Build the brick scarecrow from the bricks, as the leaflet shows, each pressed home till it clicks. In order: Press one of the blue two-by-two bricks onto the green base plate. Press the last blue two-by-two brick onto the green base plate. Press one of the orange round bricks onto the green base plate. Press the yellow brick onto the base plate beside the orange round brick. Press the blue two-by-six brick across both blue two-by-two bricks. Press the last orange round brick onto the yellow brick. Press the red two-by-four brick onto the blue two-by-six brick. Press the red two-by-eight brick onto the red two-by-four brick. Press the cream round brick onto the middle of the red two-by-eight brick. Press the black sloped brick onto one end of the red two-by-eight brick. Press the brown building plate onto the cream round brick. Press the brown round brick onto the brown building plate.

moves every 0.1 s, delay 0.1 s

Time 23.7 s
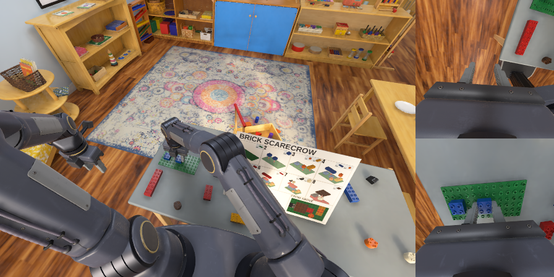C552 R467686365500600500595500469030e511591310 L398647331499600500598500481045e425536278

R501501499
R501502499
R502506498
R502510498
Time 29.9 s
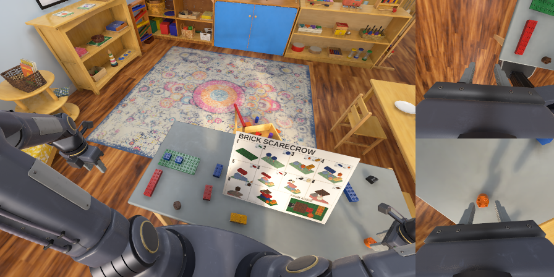C552 R654683276500600500579500561045e618558256 L398647331499600500598501481045e425536279

hold
R499499500
hold
R499500500
R499500499
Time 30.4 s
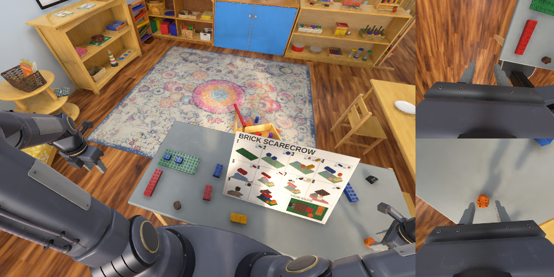C552 R654683276500600500579500561045e618558256 L398647331499600500598501481045e425536279

hold
hold
R497501499
R496503499
R496507499
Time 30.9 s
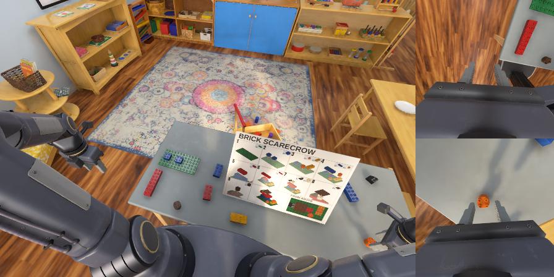C552 R653684276500600500579500561045e618558257 L398647331499600500598501481045e425536279

R498510499
R499511499
R500510499
hold
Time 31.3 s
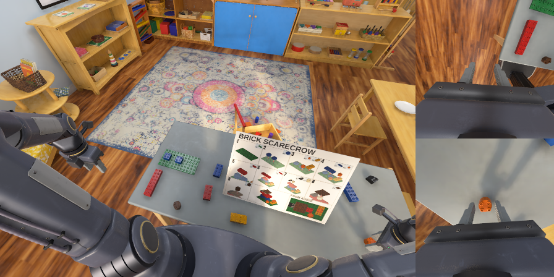C552 R653688276500600500579500561045e619560258 L398647331499600500598501481045e425536279

R500502500
hold
R500499499500500500471
hold
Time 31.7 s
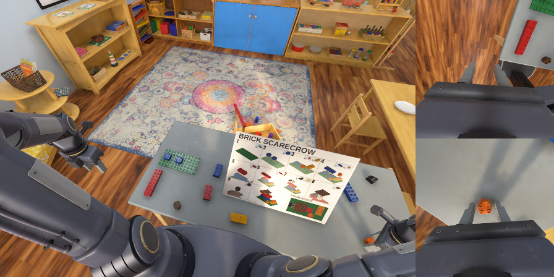C552 R653689276500600500579500561045e620562258 L398647331499600500598501481045e425536279

R499499499
hold
hold
hold
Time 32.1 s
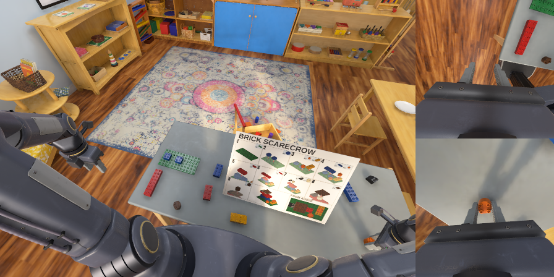C552 R653689276500600500579500561030e620561258 L398647331499600500598501481045e425536279

R500495499
R500487499
R491480501500499500500
R477477504500498500500
R462479507500497500500
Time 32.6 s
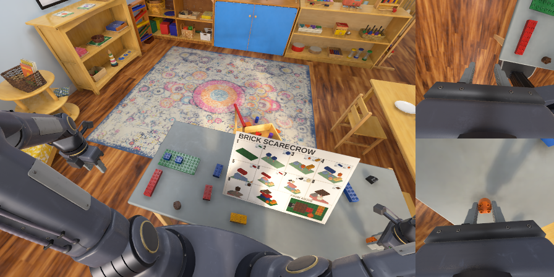C552 R652685276500600500579500562030e617558257 L398647331499600500598501481045e424536279

R451485510500496500500
R445491511500495500500
R443493512500495500500
R443492512500495500500
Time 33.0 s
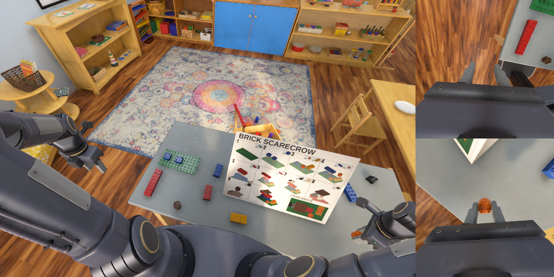C552 R633678280500600500575500566030e608549258 L398647331499600500598501481045e425536279

R443492511500496501500
R443493511500496501500
R443493511500496500500
R445493511500495500500
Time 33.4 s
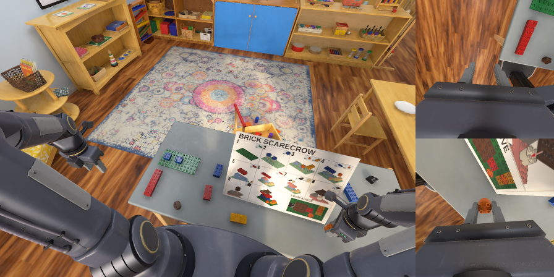C552 R609675285500600500571500571030e598542262 L398647331499600500598501481045e425536279

R444493511500495501500e469490516
R443493512501495501500
R443492513501496501500
R443492513500496500500
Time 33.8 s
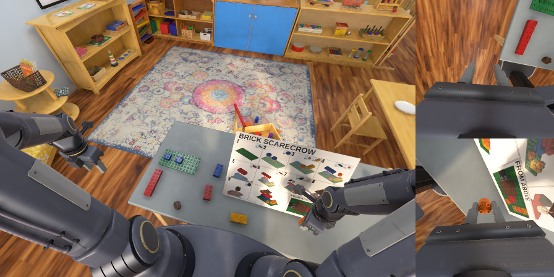C552 R586672290500600500566500575030e585538269 L398647331499600500598501481045e425536279

R444493515500495500500
R445493517500495501500
R447493520500495501500
R447492522500495501500
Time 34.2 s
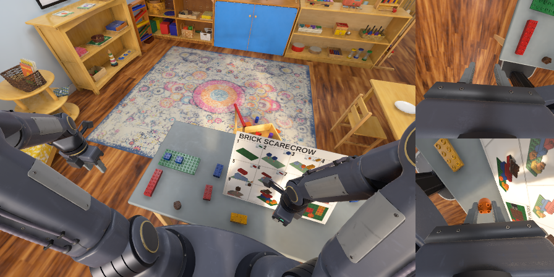C552 R563669296501600500561500579030e570536274 L398647331499600500598501481045e425536279

R448492524501496501500
R449492527501496501500
R451493529500495501500
R452493531500495501500
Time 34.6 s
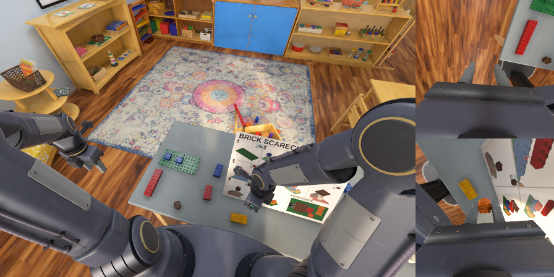C552 R541666307501600500556499583030e557536278 L398647331499600500598501481045e425536279

R453492531500495501500
R453492532500496501500
R455493531501496500500
R455493531501495500500
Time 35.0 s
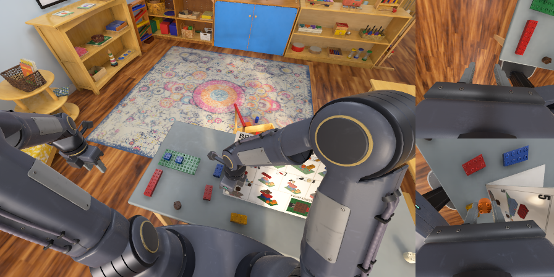C552 R521663321500600499550500587030e548540285 L398647331499600500598501481045e425536279

R454492532501495501500
R454492532500496501500
R455493531500496500500e472519515
R454494531501495500500e470522515
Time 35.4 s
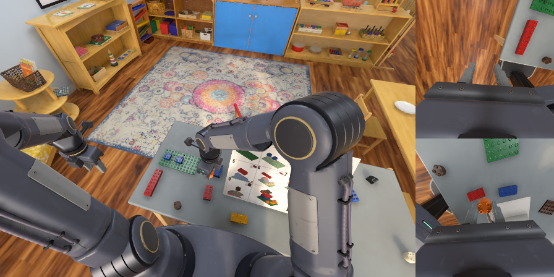C552 R501660334500600500544500590030e538547292 L398647331499600500598501481045e425536279

R453496532501495501500e470527517
R455506531501496501500
R461520528500496500500
R469534522501496500500
